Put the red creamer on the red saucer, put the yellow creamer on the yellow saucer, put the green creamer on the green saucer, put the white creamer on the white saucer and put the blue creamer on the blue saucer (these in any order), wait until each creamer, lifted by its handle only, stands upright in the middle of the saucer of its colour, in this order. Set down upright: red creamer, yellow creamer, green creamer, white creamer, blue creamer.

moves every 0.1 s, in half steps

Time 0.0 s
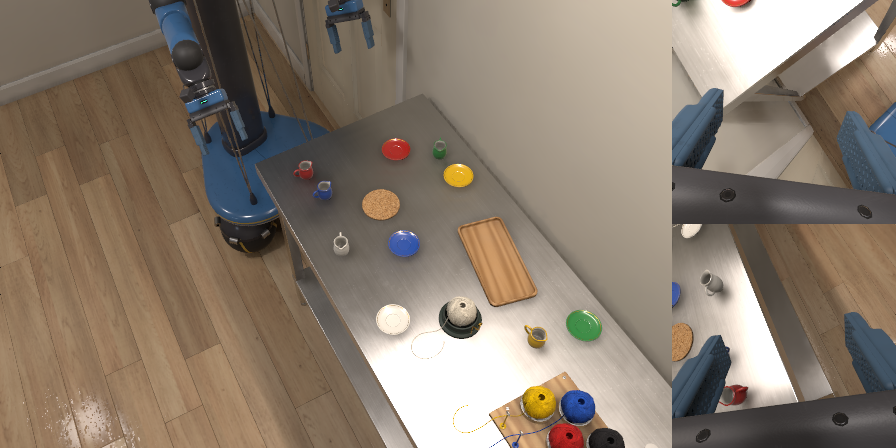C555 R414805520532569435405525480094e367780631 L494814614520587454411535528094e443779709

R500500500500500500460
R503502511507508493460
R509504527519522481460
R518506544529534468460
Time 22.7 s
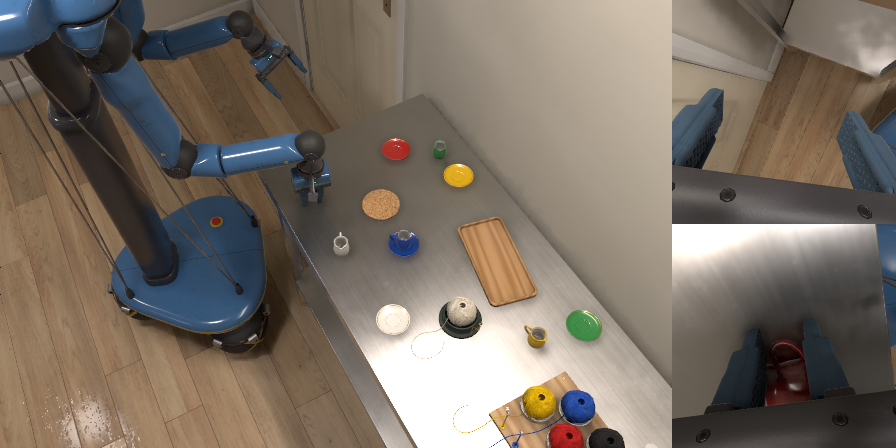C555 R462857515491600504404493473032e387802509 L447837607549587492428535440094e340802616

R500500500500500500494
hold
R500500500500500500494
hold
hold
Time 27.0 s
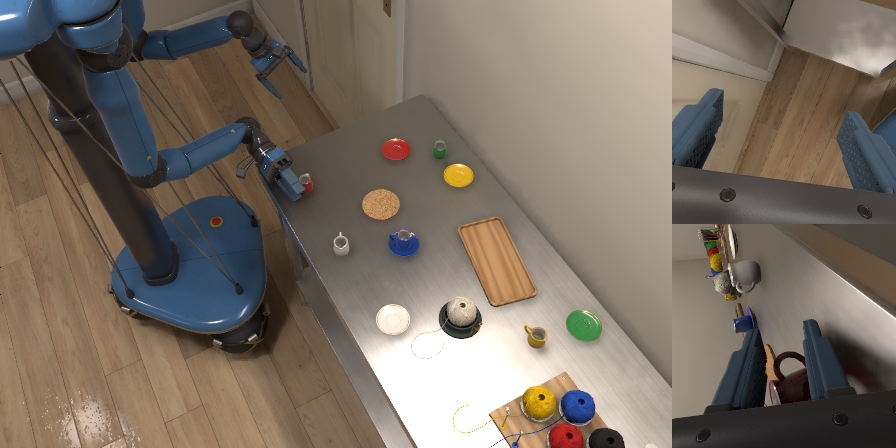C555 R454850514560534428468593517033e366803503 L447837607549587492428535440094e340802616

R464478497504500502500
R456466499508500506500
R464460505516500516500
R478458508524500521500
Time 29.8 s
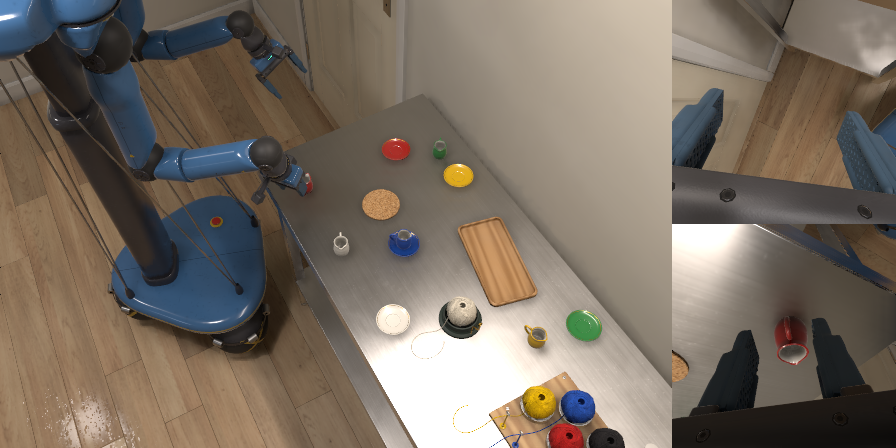C555 R452840513515594529410500544045e367803509 L447837607549587492428535440094e340802616

hold
R502522506500498502477
R506542514
R508548516
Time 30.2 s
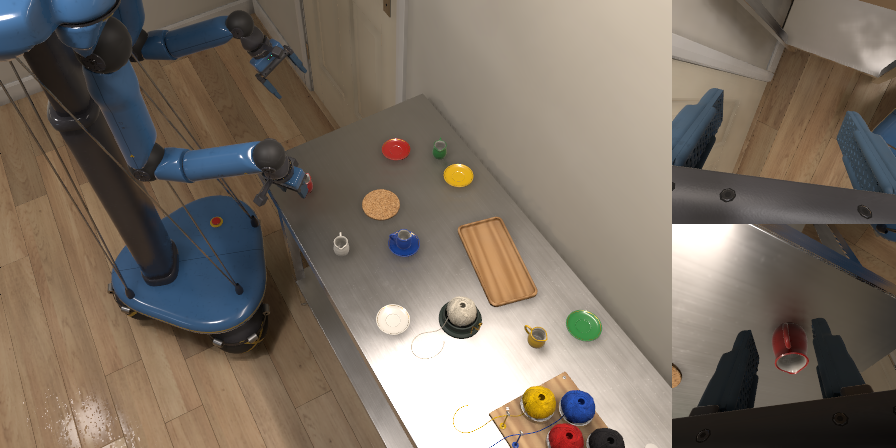C555 R453844515514595530410500543045e367803509 L447837607549587492428535440094e340802616

R506542512498498500500
R504534510
R502524508
R502512504
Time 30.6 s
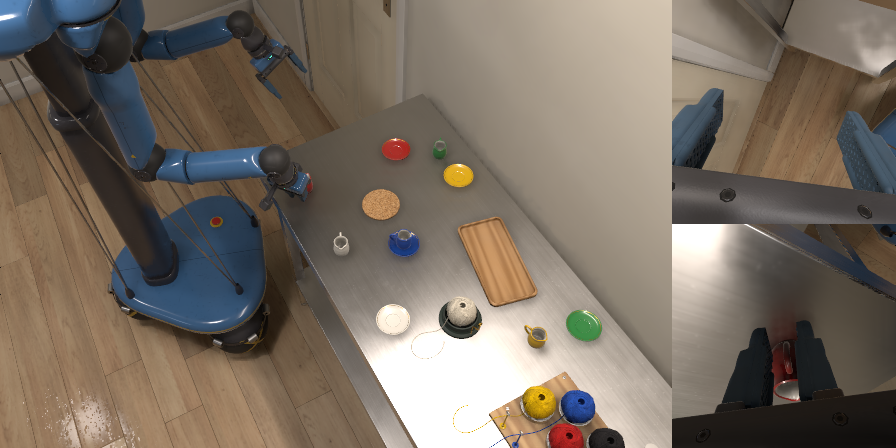C555 R454853517513595529409500542022e367803509 L447837607549587492428535440094e340802616

hold
R500500500
R498500500500500500478
hold
hold
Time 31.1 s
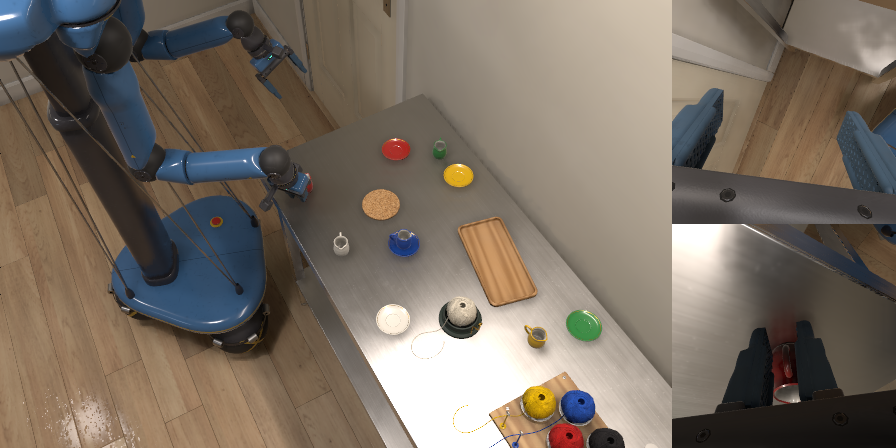C555 R454854518513595529409500542021e367803509 L447837607549587492428535440094e340802616

hold
hold
hold
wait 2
R502472502500502500500
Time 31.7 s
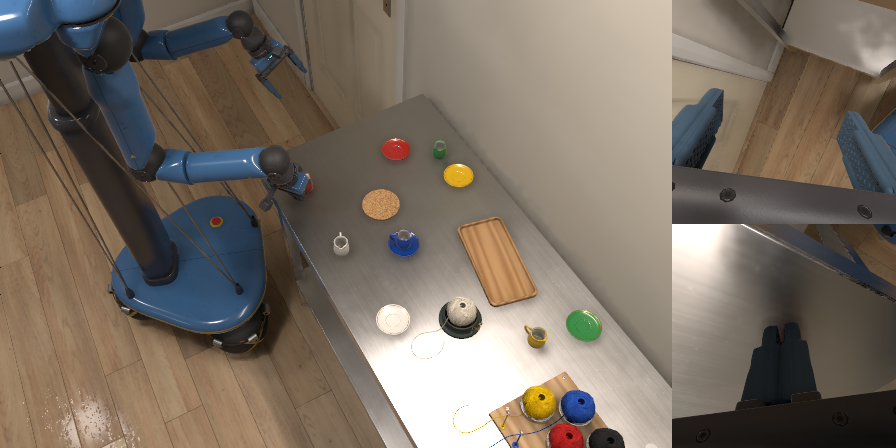C555 R454854518513595529409500542004e367803509 L447837607549587492428535440094e340802616

R508444504500504500500
R528434515500510500500
R551438531502520500500
R571456543502528500500
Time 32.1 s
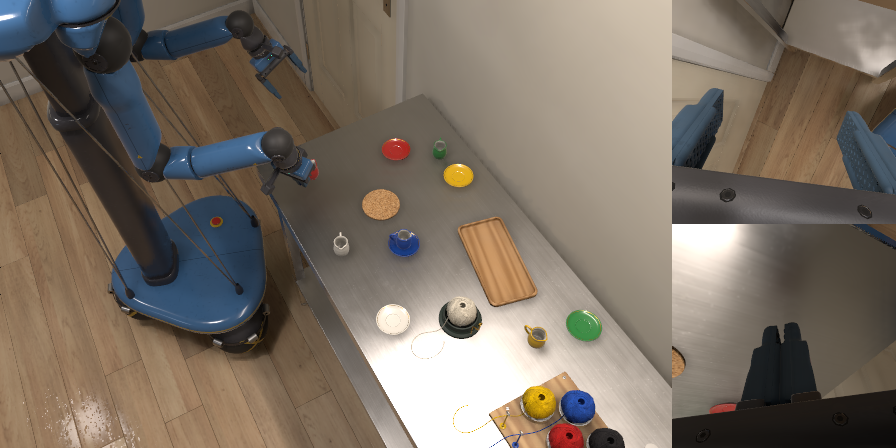C555 R458842520515595528412500548004e373803508 L447837607550586492428535440094e340802616

R583476548500532500500
R587488550500534500500
R587494552502536500500
R585498552502536498500
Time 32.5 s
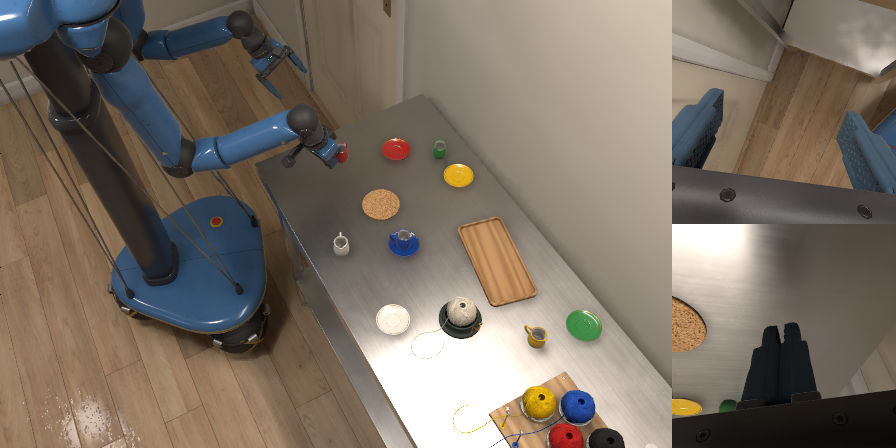C555 R479837533522595523429499571004e389802511 L447837607549587492428535440094e340802616

R585500550500534498500
R585500550500534498500
R583500548500534498500
R577502544500532498500
